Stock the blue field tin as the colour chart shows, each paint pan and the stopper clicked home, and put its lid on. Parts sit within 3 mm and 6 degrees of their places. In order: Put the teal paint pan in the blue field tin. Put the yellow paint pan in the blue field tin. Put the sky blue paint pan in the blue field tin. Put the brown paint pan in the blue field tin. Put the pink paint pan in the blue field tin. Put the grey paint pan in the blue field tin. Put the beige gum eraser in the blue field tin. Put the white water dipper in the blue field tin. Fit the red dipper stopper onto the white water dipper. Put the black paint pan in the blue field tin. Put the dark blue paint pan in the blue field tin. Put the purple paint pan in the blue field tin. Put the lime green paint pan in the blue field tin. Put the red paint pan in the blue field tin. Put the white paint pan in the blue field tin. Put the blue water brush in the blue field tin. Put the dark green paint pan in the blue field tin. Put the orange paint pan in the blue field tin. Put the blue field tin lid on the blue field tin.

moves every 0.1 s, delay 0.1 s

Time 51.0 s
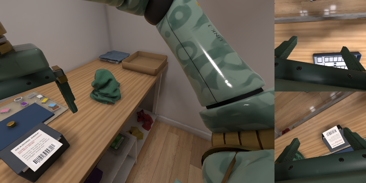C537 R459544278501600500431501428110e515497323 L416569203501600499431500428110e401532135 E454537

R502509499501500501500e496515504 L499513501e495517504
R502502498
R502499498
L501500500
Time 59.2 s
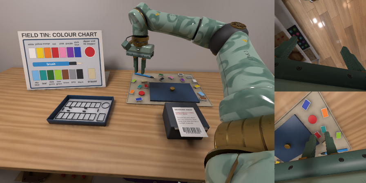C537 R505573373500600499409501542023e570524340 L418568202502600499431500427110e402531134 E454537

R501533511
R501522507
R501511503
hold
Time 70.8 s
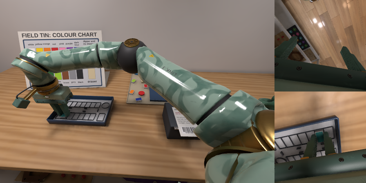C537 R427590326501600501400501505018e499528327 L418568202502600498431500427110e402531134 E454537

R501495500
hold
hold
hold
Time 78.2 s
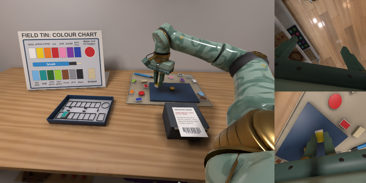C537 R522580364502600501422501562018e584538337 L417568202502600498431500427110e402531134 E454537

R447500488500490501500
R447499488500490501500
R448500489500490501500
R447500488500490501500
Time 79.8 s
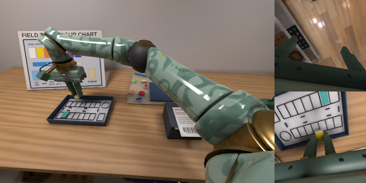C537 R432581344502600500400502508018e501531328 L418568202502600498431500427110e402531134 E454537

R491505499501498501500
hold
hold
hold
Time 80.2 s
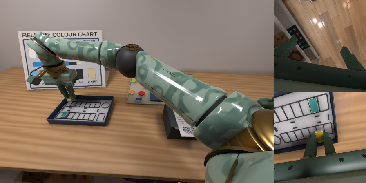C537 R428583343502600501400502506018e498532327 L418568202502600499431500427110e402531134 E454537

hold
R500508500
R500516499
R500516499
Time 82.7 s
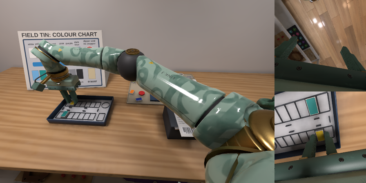C537 R428587344502600501400502506022e499534327 L418568202502600499431500427110e402531134 E454537

R514487501500503500512
R528490503499506500500e530500521
R541491504499509500500
R549494506500511500500
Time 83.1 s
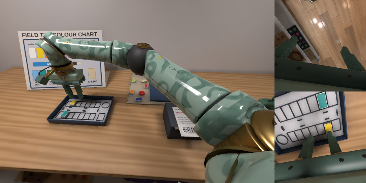C537 R439582345501600501401501515034e511533335 L418568202502600499431500427110e402531134 E454537

R553495506500512500500
R555496505500512500500
R555497505499512500500
R555498505499512499500
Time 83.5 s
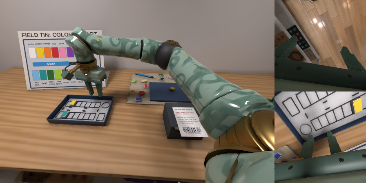C537 R462581347500600501405500532034e534534344 L418568202502600499431500427110e402531134 E454537

R555498505499512499500
R555498506500512499500
R556499506500512500500
R555499505500512500500
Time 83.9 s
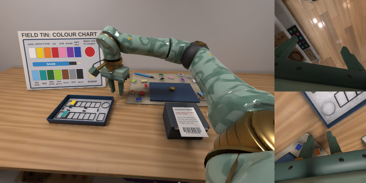C537 R485580350500600501412500548034e557535345 L418568202502600499431500427110e402531134 E454537

R555500505499512499500
R555500506499512499500
R555500506499512499500
R555500506500512499500
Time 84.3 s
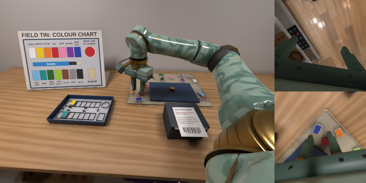C537 R509580352500600500422500563034e579537339 L418568202502600499431500427110e402531134 E454537

R554501505500512499500
R555501506500512499500
R555501506500512500500
R555501506500512500500
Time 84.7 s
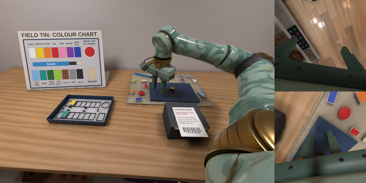C537 R532580355500600500435500576034e598540328 L418568202502600499431500427110e402531134 E454537

R555501506500512499500
R555501506500513499500
R554502506500513499500
R555502506500512499500
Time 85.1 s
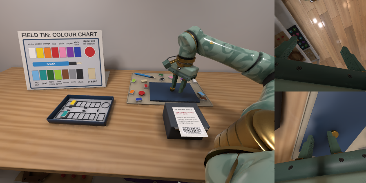C537 R555581357500600500450500586034e611542314 L418568202502600499431500427110e402531134 E454537

R555503506500511499500e520504470
R553503505500511500500e515505474
R548504505500511500500
R537505504500509499500
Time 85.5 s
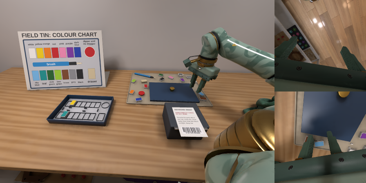C537 R577582360500600500464500593034e618544302 L418568202502600499431500427110e402531134 E454537

R524505503500506499500
R512503501
hold
hold
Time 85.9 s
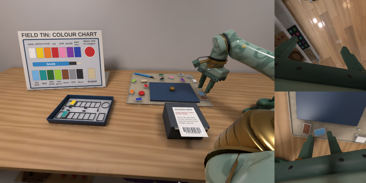C537 R584584360501600500469500595034e620544299 L418568202502600499431500427110e402531134 E454537

hold
R500503500
R500506500
R500508500
R500509500501500500500
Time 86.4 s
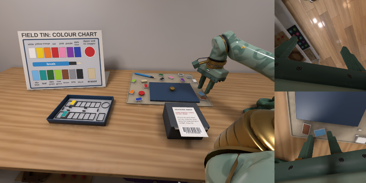C537 R583586360501600500469500595034e620544299 L418568202502600499431500427110e402531134 E454537

R500510500
R500509500
R500506500
hold
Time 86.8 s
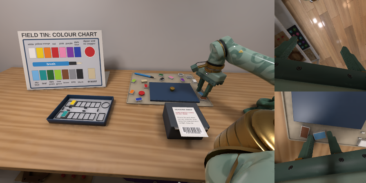C537 R583590360501600501469500595034e620546298 L418568202502600499431500427110e402531134 E454537

hold
R500499499500500500466
hold
hold
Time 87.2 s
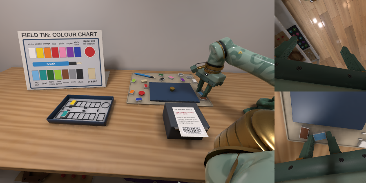C537 R583590360501600501469500595029e620546298 L418568202502600499431500427110e402531134 E454537

hold
R501498500
R501491500e499500502
R498485499e499498503
R490484498500501500500e497496507
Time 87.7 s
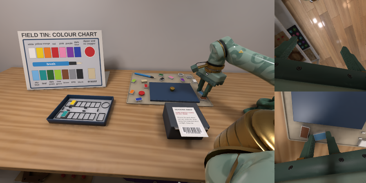C537 R583587360501600501469500595029e620545299 L418568202502600499431500427110e402531134 E454537

R480487495e496497509
R466489493500502500500e492499516
R454490491500503500500e487499524
R448492489499504500500e485498527
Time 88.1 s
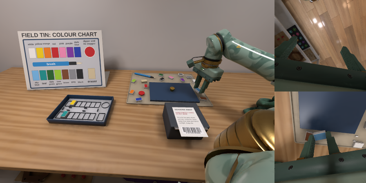C537 R572582358501600501472499596029e616545306 L418568202502600499431500427110e402531134 E454537

R446494488499504501500e481499530
R446496488500504501500
R446496488500503501500
R445497488500503501500
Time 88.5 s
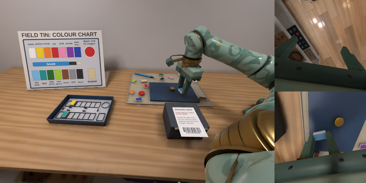C537 R549580353502600501478500597029e607543319 L418568202502600498431500427110e402531134 E454537

R445497488500503501500
R445497489500504501500
R445498489499504501500
R445498488499503501500
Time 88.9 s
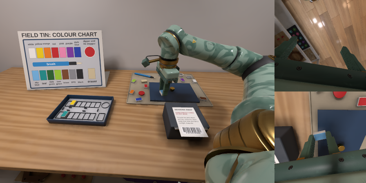C537 R525579348502600501483500599029e591538333 L418568202502600498431500427110e402531134 E454537

R445498488500503501500e455489524
R445498488500504501500
R445499489500504501500
R444500489500503501500
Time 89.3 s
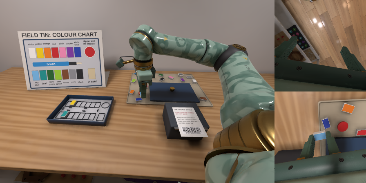C537 R502578343503600500488500599029e569534342 L418568202502600498431500427110e402531134 E454537

R444500489500503501500
R444499488500503502500
R444500488500504502500
R445500489500504501500
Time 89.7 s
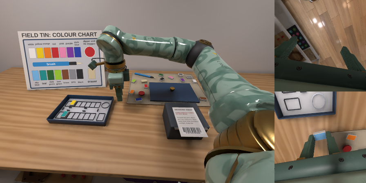C537 R478578338502600500493500600029e545533345 L418568202502600498431500427110e402531134 E454537

R445501489500503501500
R445502489500503501500
R445502489500504501500
R445502489500504501500
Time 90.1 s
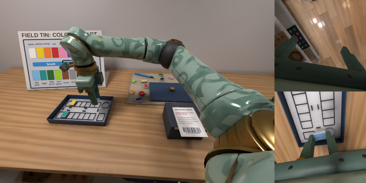C537 R454579333503600500498500600029e522532340 L418568202502600498431500427110e402531134 E454537

R445503489500503501500
R446504490500503501500
R451505491501503501500
R463506493501503501500
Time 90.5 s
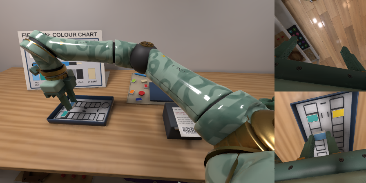C537 R431581329503600499503501600029e500532328 L418568202502600498431500427110e402531134 E454537

R475506496
R488504499
hold
hold
